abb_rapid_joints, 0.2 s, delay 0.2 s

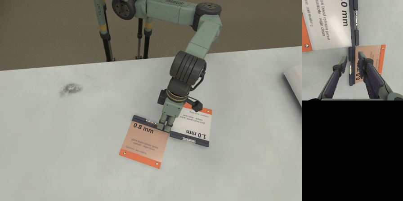R joints -59 102 71 94 82 91 -101, 790 66 48, 28 -10 -95, 84 -45 30, 30. Torso joints 562. Camera 929 -72 626, -36 16 -92, 17 98 10
MoveAbsJ [-58.8,102.0,71.2,94.1,81.8,90.7,-100.7], vmax, fine, tool0;
g_MoveTo 30.0;
Set_torso [561.5];

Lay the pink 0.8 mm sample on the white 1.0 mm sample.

MoveAbsJ [-50.9,104.1,76.8,83.5,78.4,98.9,-97.7], vmax, fine, tool0;
